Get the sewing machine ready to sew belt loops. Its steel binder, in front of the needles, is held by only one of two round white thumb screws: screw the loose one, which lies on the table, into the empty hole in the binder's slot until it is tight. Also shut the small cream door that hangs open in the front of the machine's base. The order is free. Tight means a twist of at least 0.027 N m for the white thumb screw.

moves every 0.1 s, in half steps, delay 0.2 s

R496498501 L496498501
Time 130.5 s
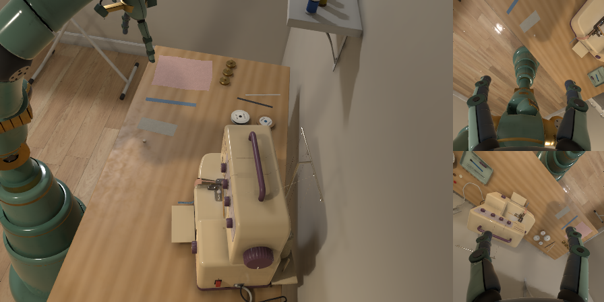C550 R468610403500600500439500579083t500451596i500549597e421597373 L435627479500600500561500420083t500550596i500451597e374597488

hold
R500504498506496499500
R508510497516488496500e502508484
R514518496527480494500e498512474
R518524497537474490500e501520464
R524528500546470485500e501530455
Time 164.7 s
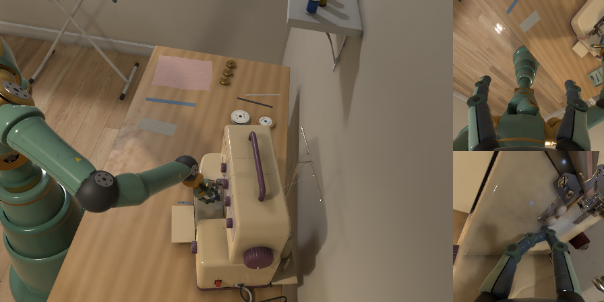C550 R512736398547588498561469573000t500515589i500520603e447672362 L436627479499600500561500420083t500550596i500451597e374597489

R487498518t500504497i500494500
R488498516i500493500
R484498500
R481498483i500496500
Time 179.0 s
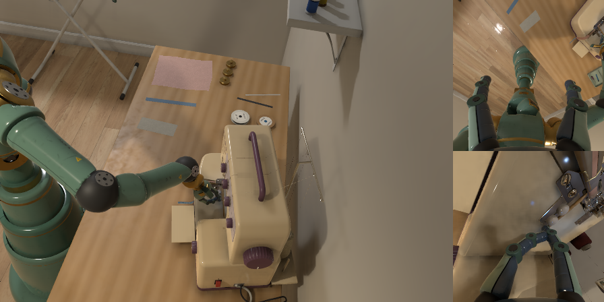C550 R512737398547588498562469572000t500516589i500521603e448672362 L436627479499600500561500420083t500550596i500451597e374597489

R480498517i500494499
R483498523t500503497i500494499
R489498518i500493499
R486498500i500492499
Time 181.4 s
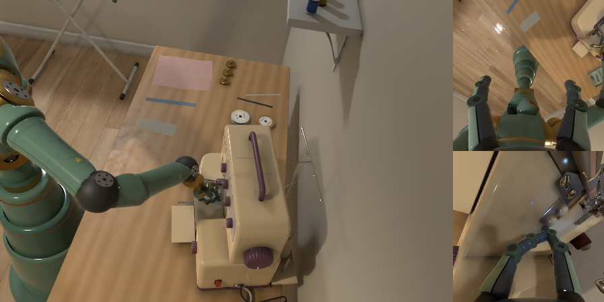C550 R512737398547588498562469572000t500516589i500520603e447672362 L436627479499600500561500420083t500550596i500451597e374598489

R482498517t500503497i500494500
R483500521t500503497i500494499
R487500518i500493499
R484500500i500493499
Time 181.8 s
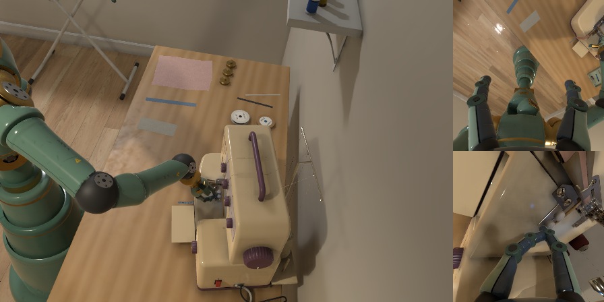C550 R509737400547588498562469572000t500515590i500518603e447672362 L435627479500600500561500420083t500550596i500451597e374597489

R481498483i500495500
R498496472i500497500
R518498473i500498500
R523498492
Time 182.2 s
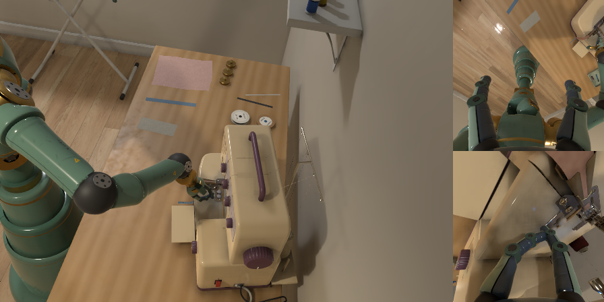C550 R507737399547588498562469572000t500515589i500520603e447671360 L436627479499600500561500420083t500550596i500451597e374598489

R518498509
R504496514
R492496511t500503497i500495499
R484498513t500503497i500496500
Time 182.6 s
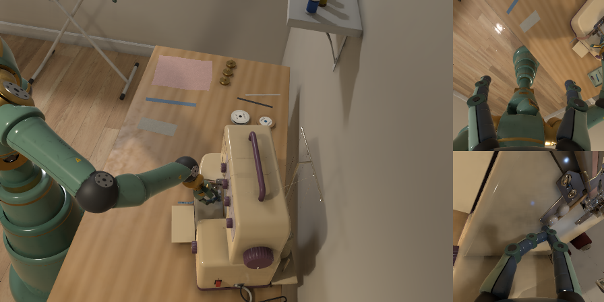C550 R512737398547588498562469572000t500516589i500521603e447672362 L436627479499600500561500420083t500550596i500451597e374598489

R482498517t500503497i500495500e505498505
R485498521i500495500
R488498516i500493499
R484500500t500504497i500493499
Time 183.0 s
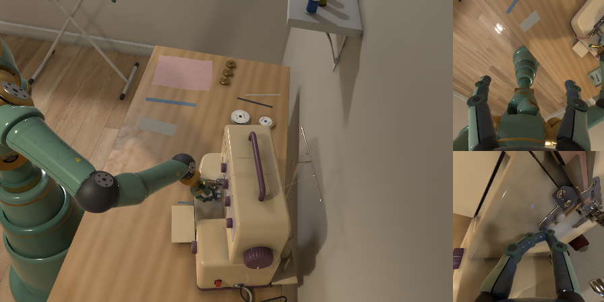C550 R510737400547588497562469572000t500515589i500518603e448672362 L435627479500600500561500420083t500550596i500451597e374597489

R481498485i500496499
R498496474i500498500
R518496471
R515498481
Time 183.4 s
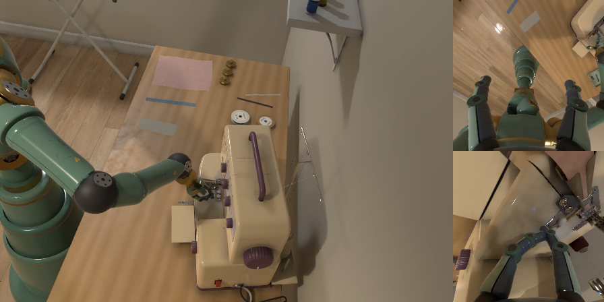C550 R507737400547588498562469572000t500515589i500519603e447671360 L436627479499600500561500420083t500550596i500451597e374597489

hold
Ri500496500
hold
Rt500503497
Rt500503498
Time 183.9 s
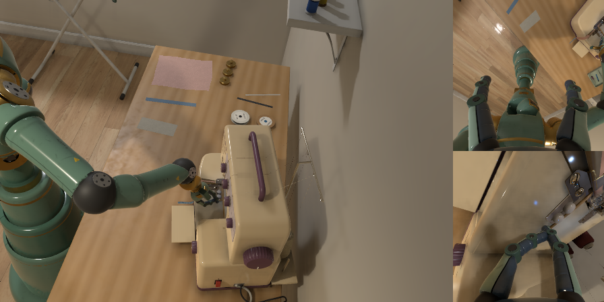C550 R510737396547588498562469572000t500516589i500521603e447670360 L435627479499600500561500420083t500550596i500451597e374597489

hold
Ri500494499
R498498502i500496500
R508500511i500495500
R513500518i500496500
R504498516498500498500
R494498511i500495500
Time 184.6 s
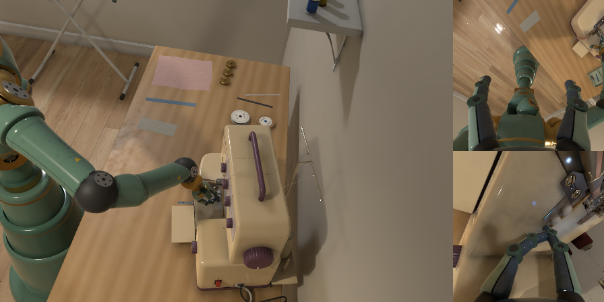C550 R511737397547588498562469572000t500517589i500522603e447671361 L435627479499600500561500420083t500550596i500451597e374597489

R486498514t500502497i500495499
R481498519i500494499
R480500525t500503497i500494499
R487500520i500494499 L496500503
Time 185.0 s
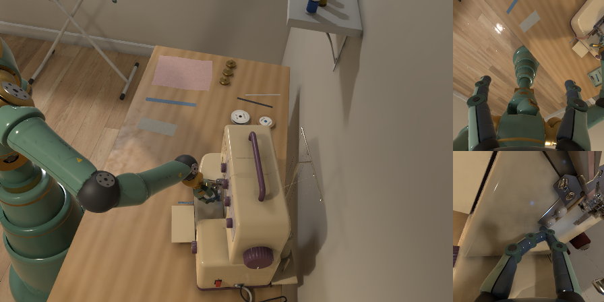C550 R512737399548588496562469572000t500515590i500518603e448672362 L436627478499600500560500420083t500550596i500451597e374597489

R486500502t500505496i500493499
R483500482i500496500
R497498470i500497500 L493498497
R518496473i500498500
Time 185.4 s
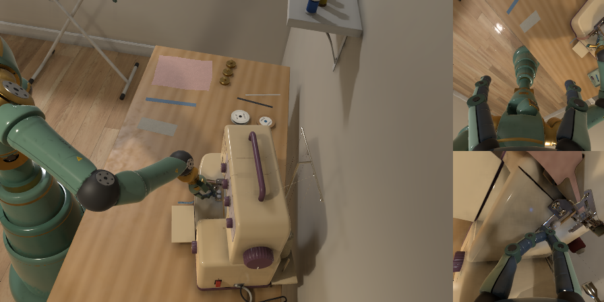C550 R508737402547588497561469573000t500515589i500519603e448672362 L436627479499600500561500420083t500550596i500451597e374598489

R523496490
R516498510
R504498514
R492498511i500496500 L496498501
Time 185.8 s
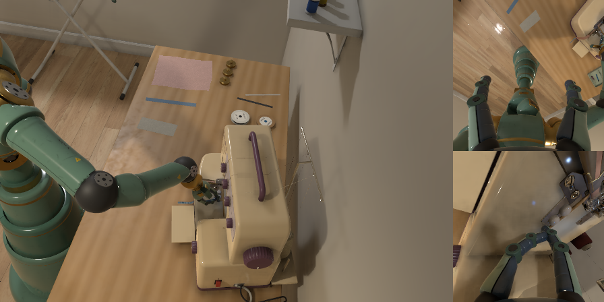C550 R511737398547588497562469573000t500516588i500521603e447672361 L435627479499600500561500420083t500550596i500451597e374597489

R486498514i500496500
R481498519i500494500
R482498525i500494499
R489498520i500494499 L496500503
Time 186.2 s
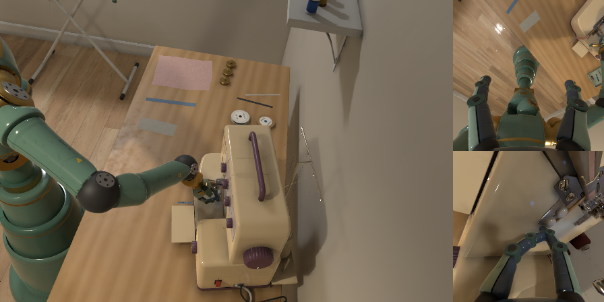C550 R511737399547588496562470572000t500515590i500517603e448672362 L436627478499600500560500420083t500550596i500451597e374597489

R486498502
R483498484t500504497i500494500
R498498472i500497500
R518498473t500503497i500497500 L494498499
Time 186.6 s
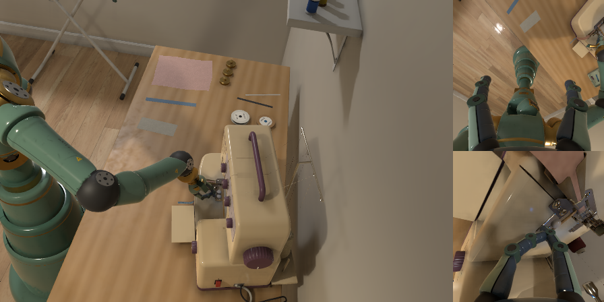C550 R508737402547588497561469573000t500515589i500519603e448672362 L436627479499600500561500420083t500550596i500451597e374598489

R523496490i500497500
R516496510
R504498514i500495499
R492498511i500496500
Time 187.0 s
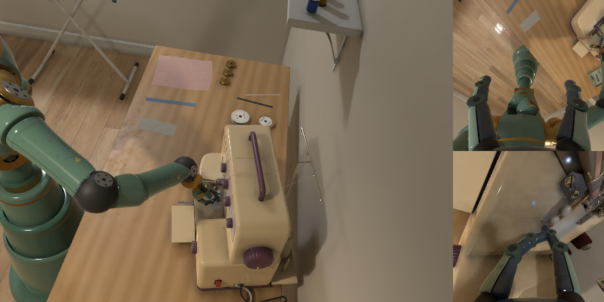C550 R512737398547588497562469573000t500516589i500521603e447672361 L435627479499600500561500420083t500550596i500451597e374597489

R486498514i500496500
R481498519i500495500
R481500523i500495499
R489500520i500494499
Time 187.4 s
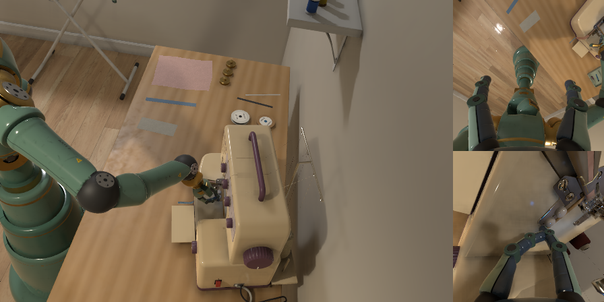C550 R511737399547588496562469572000t500514590i500517603e448672362 L436627478499600500560500420083t500550596i500451597e374597489

R484500502i500493499
R483498484i500495500
R498498472i500497500
R518496473t500504497i500498500
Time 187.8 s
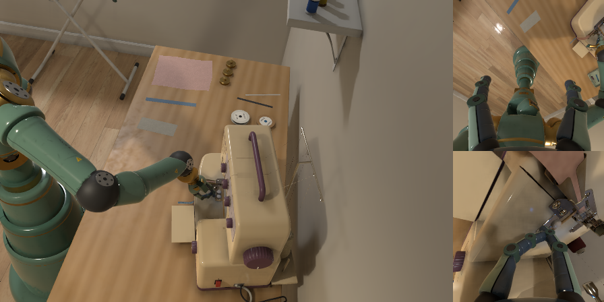C550 R508737402547588497561469573000t500515589i500519603e447673362 L436627479499600500561500420083t500550596i500451597e374598489

R523496490
R518498509
R504498514
R492498511
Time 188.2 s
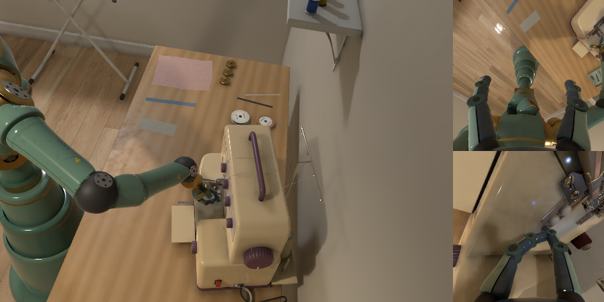C550 R512737398547588497562469573000t500516589i500521603e447672361 L435627479499600500561500420083t500550596i500451597e374597489

R484498515i500495500
R481498519i500494499
R481500523i500494499
R487500520i500494499
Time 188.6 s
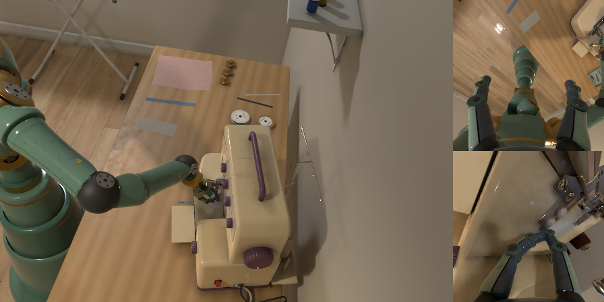C550 R511737399548588496562469572000t500515589i500518603e448673362 L436627478499600500560500420083t500550596i500451597e374597489

R484500504i500493499
R483500484i500494500
R498498472i500497500
R518496471t500503497i500497500
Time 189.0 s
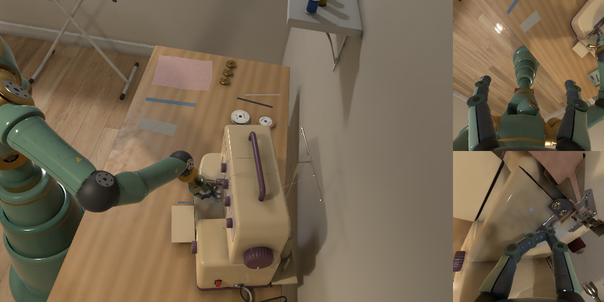C550 R508737402547588497561469573000t500515589i500519603e447673362 L436627479499600500561500420083t500550596i500451597e374598489

R523496490t500503497i500497500
R516498510i500497500
R504498514e508502513
R492498511
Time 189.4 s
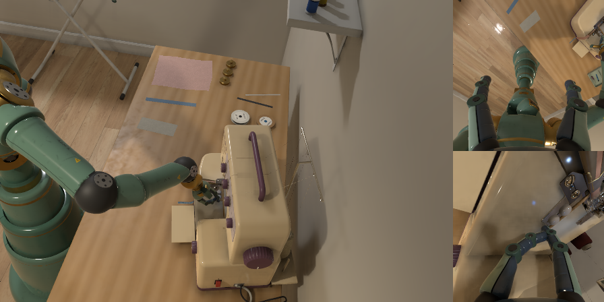C550 R511737397547588497561469573000t500516589i500521603e447672361 L435627479499600500560500420083t500550596i500451597e374597489

R486498514i500496500
R481498519i500495499
R481498523i500494499
R487498520t500505496i500494499
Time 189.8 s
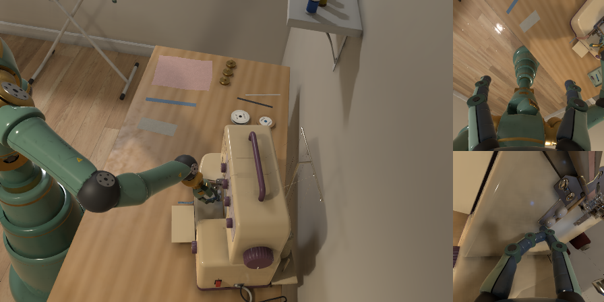C550 R511737399548588496562469572000t500515589i500518603e448672362 L436627478499600500560500420083t500550596i500451597e374598489

R484500502i500494499
R483500484i500495500
R498498472i500497500
R518496473i500497500
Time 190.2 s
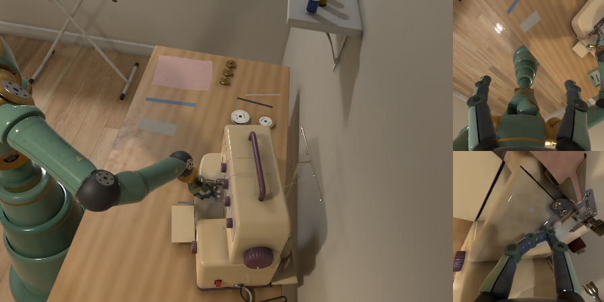C550 R508737401547588497561469573000t500515589i500519603e448672362 L436627479499600500561500420083t500550596i500451597e374598489

R523496490t500503497i500497500
R518498509
R504498514
R492498511i500495499
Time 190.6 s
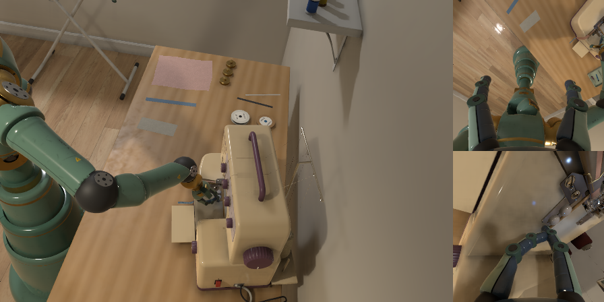C550 R511737398547588497562469573000t500516588i500521603e447671361 L435627479499600500561500420083t500550596i500451597e374598489

R484498515i500496500
R480498517i500495500
R481498523i500494500
R487500520i500494499
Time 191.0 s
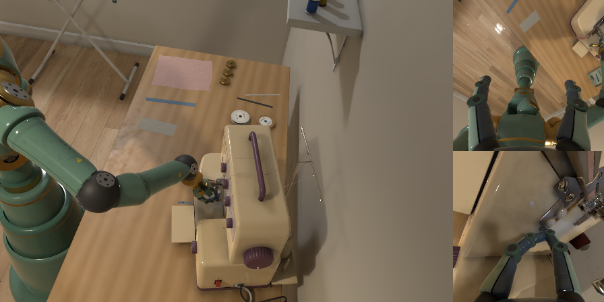C550 R511737399547588496562469572000t500514589i500517603e448672362 L436627478499600500560500420083t500550596i500451597e374598489

R486500502i500493499
R483500482i500496499
R498498472t500504497i500497500
R516496471i500498500
